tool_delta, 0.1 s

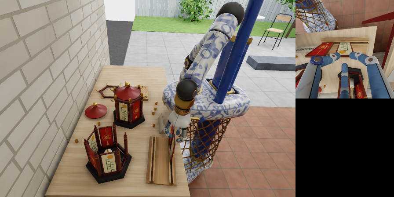R 152 579 503, -1 100 1, -57 0 -82, 28, tips 0 -22 146, 19 11 147, -19 11 147. Base. Camera 765, 3 60 80, 100 -4 0

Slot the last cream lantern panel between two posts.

R500500500500500500500t500501501i500500500m500500500 B500500500
